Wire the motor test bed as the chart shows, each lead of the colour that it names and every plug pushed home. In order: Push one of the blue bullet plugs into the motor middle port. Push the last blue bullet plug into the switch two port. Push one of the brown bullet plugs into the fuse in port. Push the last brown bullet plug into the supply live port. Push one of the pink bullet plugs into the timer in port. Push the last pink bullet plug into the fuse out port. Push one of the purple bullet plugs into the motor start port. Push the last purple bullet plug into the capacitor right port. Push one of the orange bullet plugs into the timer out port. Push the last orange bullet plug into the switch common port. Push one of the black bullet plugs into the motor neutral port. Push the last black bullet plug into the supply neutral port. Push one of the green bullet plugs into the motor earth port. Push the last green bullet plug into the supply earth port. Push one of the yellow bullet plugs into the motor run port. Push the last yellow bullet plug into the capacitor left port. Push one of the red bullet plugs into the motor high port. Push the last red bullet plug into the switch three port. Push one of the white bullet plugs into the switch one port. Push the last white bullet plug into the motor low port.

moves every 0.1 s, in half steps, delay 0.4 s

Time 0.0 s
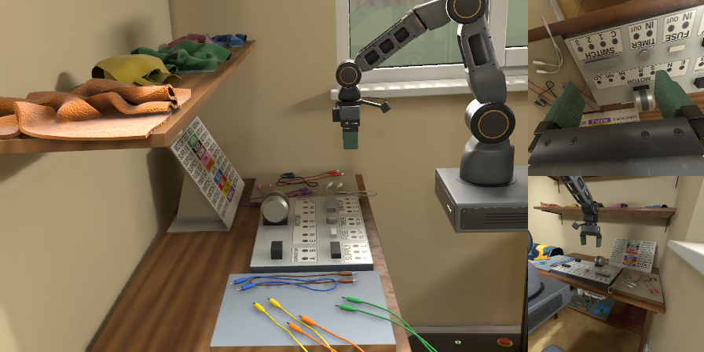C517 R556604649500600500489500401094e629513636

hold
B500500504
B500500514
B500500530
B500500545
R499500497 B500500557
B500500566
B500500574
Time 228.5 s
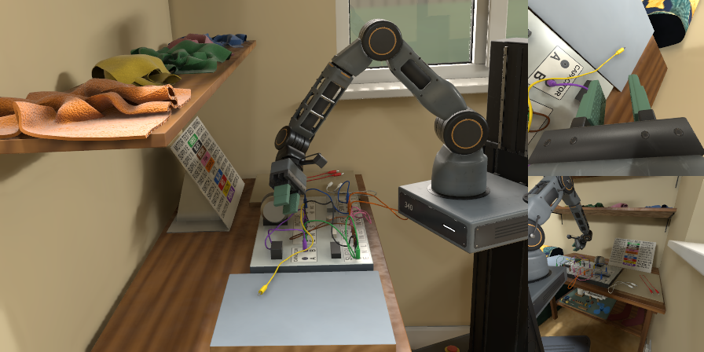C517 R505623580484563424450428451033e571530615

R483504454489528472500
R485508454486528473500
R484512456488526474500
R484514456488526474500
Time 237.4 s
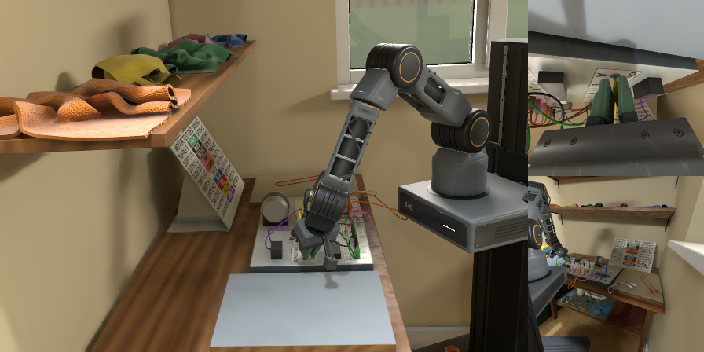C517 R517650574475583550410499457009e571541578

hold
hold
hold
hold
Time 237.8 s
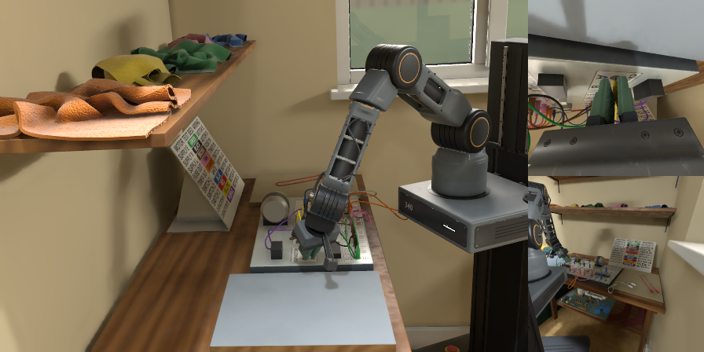C517 R517650574475583550410499457009e571541577

R500490500
R500484500
R500488500
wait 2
R501500498497500501500
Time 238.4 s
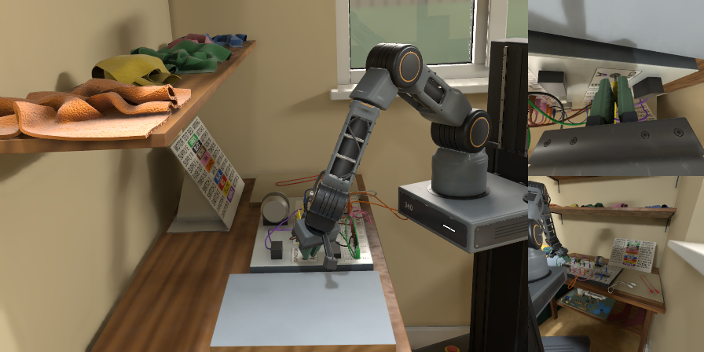C517 R517649574475583550410499457009e572541578

R502502496
R502502496497500501500
hold
hold
hold
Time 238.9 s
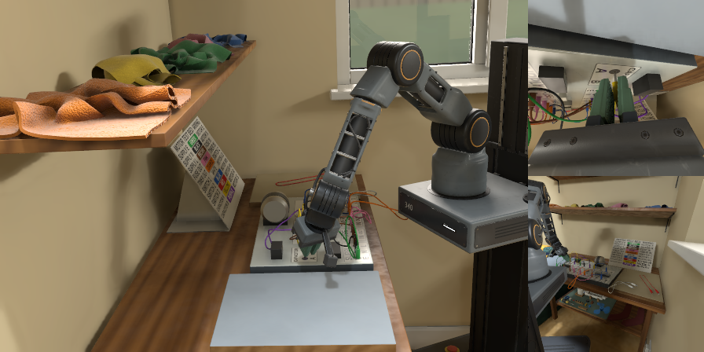C517 R517648574475583550410499457009e572540578

hold
R500504500
R500506500
R500506500
R500500500
hold
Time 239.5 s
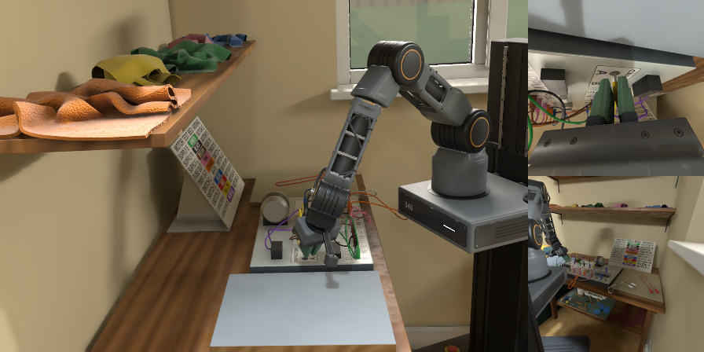C517 R517648573474583549410498457009e572540578

hold
hold
hold
hold
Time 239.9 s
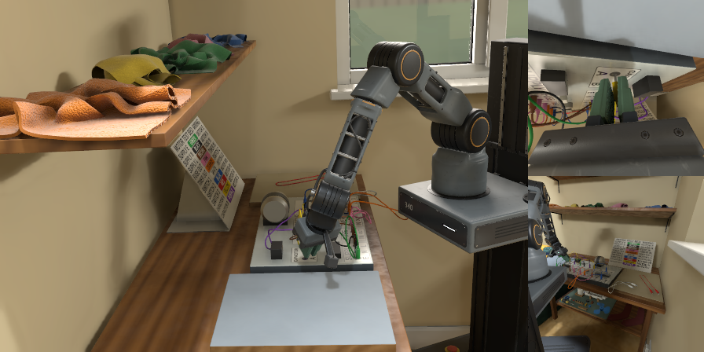C517 R517649573474583549410498457009e572540578

R500492500
R500486500
R500488500
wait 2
R500500504504500497500
R498502508506500496500
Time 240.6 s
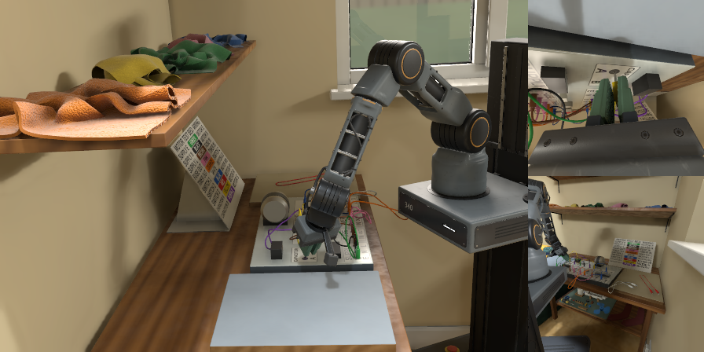C517 R517647573474583549410498457009e573539578

R497506505
R499510502
hold
R500502500
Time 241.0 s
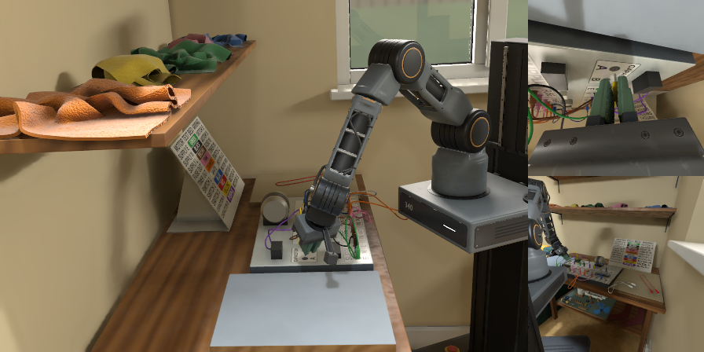C517 R517647574475583550410499457009e573539578

hold
hold
R500502500
R500504500
